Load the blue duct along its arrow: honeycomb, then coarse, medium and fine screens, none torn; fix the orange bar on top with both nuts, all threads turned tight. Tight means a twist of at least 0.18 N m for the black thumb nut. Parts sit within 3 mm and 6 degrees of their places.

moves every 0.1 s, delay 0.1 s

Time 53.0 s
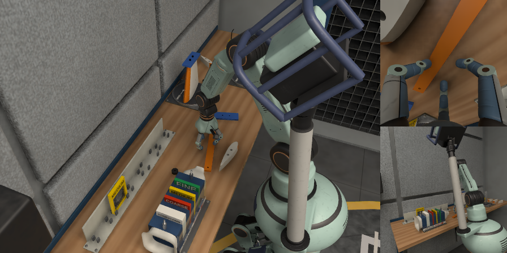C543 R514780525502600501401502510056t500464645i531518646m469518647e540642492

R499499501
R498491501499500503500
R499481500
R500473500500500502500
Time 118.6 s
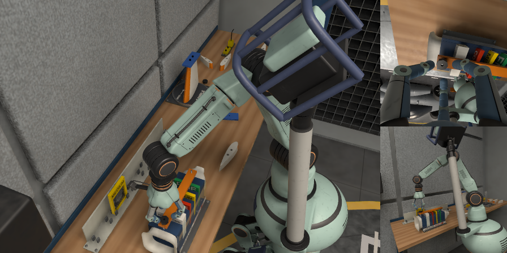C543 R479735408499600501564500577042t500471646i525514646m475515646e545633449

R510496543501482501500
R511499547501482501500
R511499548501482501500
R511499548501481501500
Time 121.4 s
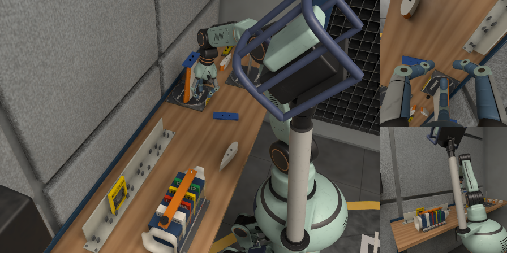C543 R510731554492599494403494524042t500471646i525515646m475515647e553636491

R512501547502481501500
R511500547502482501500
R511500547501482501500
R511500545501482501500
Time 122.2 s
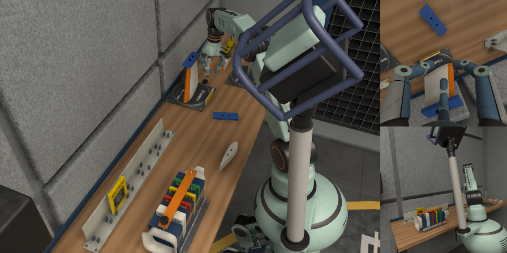C543 R518730592494599491404492474042t500471646i525515646m475515647e551655518

R501500503
hold
hold
hold
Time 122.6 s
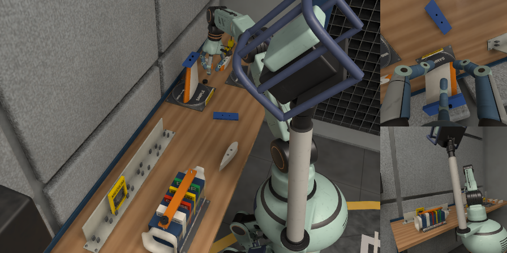C543 R518730593494599492404492472042t500471646i525515646m475515647e551655518

B500497500
B500492500
B500487500
B500482500
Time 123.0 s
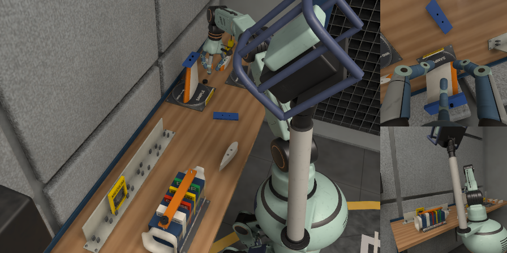C543 R519730596494599492404492472042t500471646i525515646m475515647e552655521

B500477500
B500473500
B500470500
B500467499
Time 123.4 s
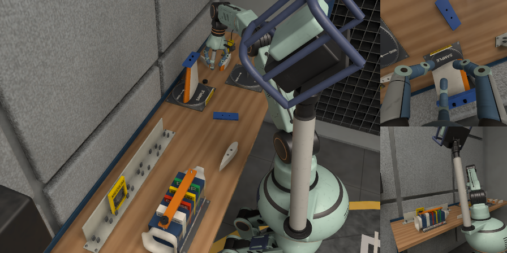C543 R524730607494599492404492472042t500471646i525515646m475515647e556655532

B501465499
B501465500
B500464500
B500465500
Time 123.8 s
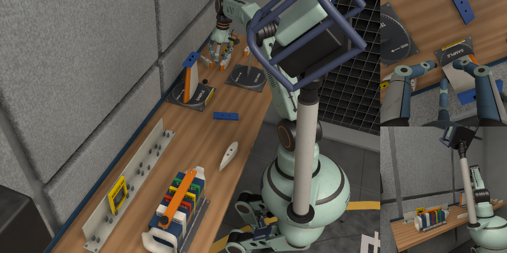C543 R529731621494599492404492472042t500471646i525515646m475515647e562655546

B500465500
B500468499
B500471499
B500475500
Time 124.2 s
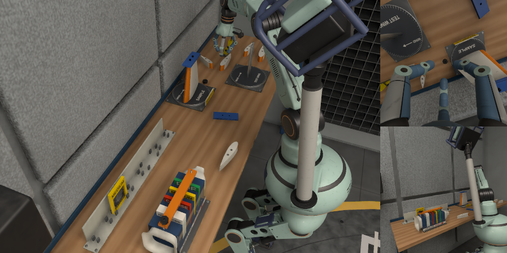C543 R535731635494599492404492472042t500471646i525515646m475515647e567655559

B500478500
B500483500
B500488500
B500494500
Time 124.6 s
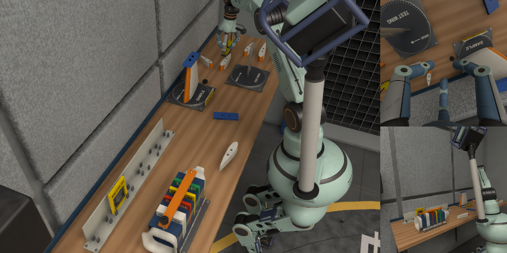C543 R538731642494599492404492472042t500471646i525515646m475515647e570655567

hold
hold
hold
hold
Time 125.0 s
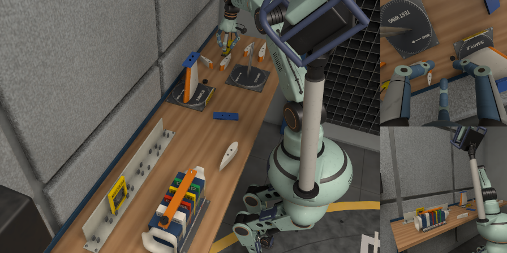C543 R538730642494599492404492472042t500471646i525515646m475515647e571655567

hold
hold
R495506501500498500500
R489514502500495501500
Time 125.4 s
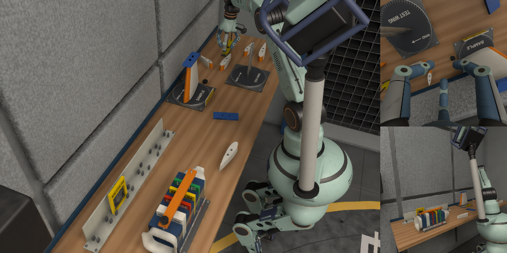C543 R537731642494599492405492471042t500471646i525515646m475515647e570656567

R482523504500491502500
R477529505500488503500
R474533506499486503500
R473535506499486503500
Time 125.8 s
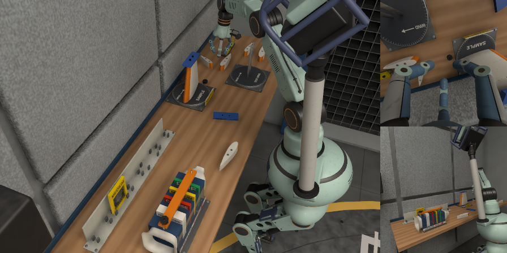C543 R528743644492599489411488455042t500471646i525515646m475515647e565665573

R475536504500487503500
R478536501500489502500
R483535497500493502500
R488533495
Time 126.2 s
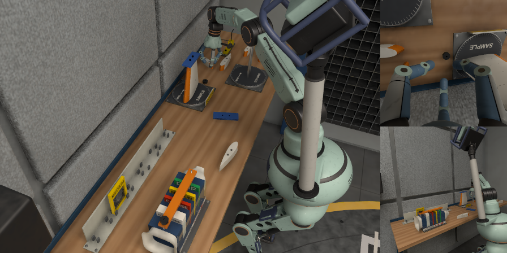C543 R518759645491599487420485442042t500471646i525515646m475515647e560676577

R493526494
R496518495501500500500
R498509498
hold
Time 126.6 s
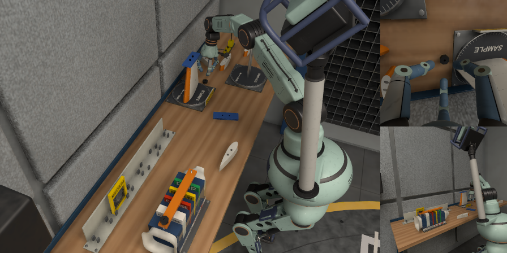C543 R516767643491599487421485441042t500471646i525515646m475515647e558677577

R500500500
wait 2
R499505499
R498512498
R497518496
